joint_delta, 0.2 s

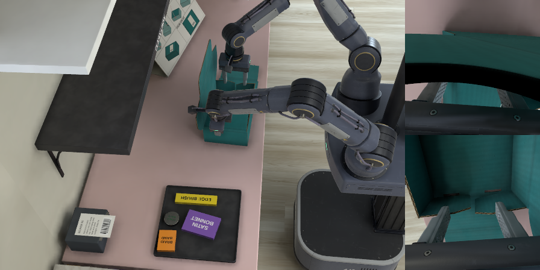R joints 8 41 28 85 -41 68 -52, 526 -158 85, 0 0 -100, 100 -8 0, 65. L joints -11 44 -2 79 4 53 3, 564 58 87, 6 -39 -92, -7 -92 39, 66. Torso joints 484. Base. Camera 390 1137 1412, 13 -61 -78, -99 -12 -7

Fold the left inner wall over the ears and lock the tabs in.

R504509497505499490501497 L428522444489434504567492 T499 B500500500
